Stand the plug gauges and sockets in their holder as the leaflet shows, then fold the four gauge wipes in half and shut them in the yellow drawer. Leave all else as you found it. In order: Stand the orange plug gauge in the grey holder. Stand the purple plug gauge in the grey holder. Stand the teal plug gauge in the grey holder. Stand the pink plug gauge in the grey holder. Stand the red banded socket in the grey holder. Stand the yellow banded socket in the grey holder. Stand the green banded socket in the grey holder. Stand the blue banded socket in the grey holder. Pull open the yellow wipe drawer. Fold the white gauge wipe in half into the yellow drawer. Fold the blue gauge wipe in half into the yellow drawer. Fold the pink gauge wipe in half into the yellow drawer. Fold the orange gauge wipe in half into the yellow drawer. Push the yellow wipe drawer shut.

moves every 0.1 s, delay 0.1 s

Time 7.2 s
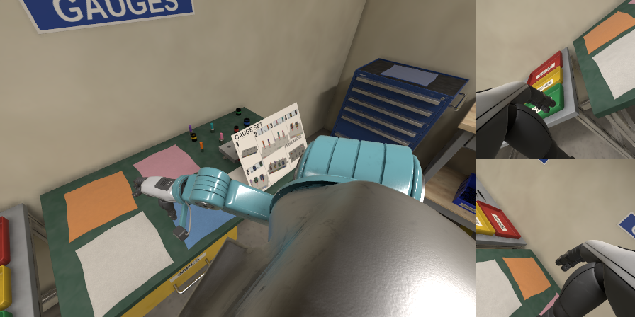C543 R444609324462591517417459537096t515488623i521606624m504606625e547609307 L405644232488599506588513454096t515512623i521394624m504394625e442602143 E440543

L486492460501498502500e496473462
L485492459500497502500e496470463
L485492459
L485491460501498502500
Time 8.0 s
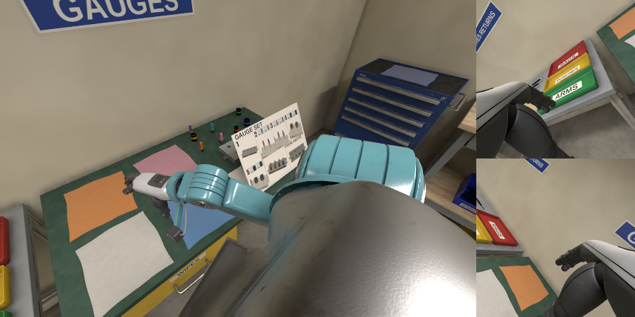C543 R443606323460590517417457536096t515488623i521606624m504606625e546609307 L393637198482598508590520460096t515512623i521394624m504394625e438571115 E440543

hold
hold
hold
B499498497
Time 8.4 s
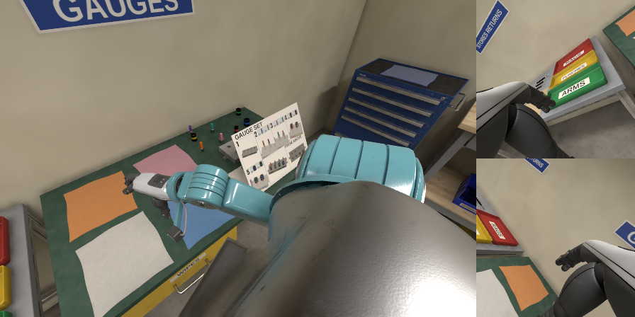C543 R443606323460590517417457536096t515488623i521606624m504606625e546609307 L391636194482598508590520461096t515512623i521394624m504394625e438568114 E440543

B497491489
B494482477
B491472464
B487464453
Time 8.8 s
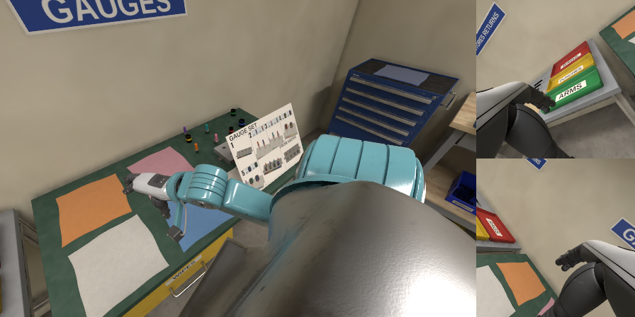C543 R443606323461590517417457536096t515488623i521606624m504606625e550609308 L391637195482598508590520461096t515512623i521394624m504394625e438568117 E440543

B484457443
B481452436
B479447430
B478444426
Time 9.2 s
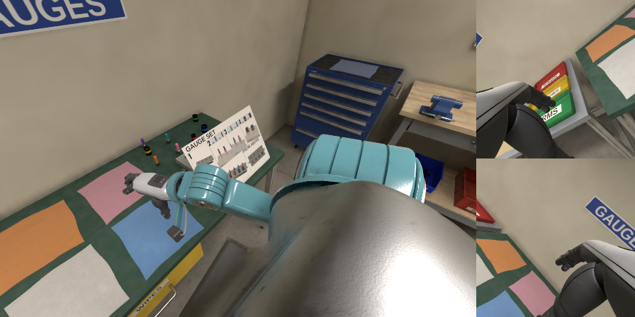C543 R443606323461590517417457536096t515488623i521606624m504606625e551609308 L391636194482598508590520461096t515512623i521394624m504394625e437568118 E440543

B478443424
B478444425
B478446427
B480449432
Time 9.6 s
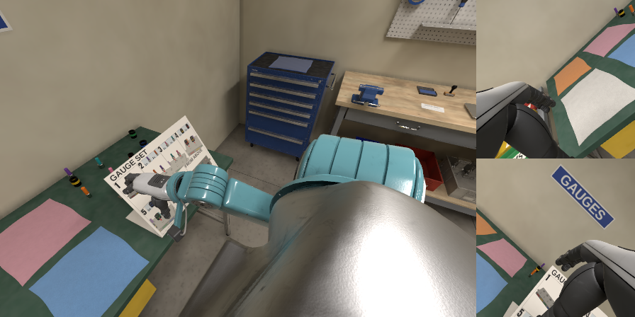C543 R443606323460590517417457536096t515488623i521606624m504606625e551609307 L391636194482598508590520461096t515512623i521394624m504394625e437568117 E440543

B482454438
B485460447
R499500499501500500500 B488467456
L499500498 B492475468
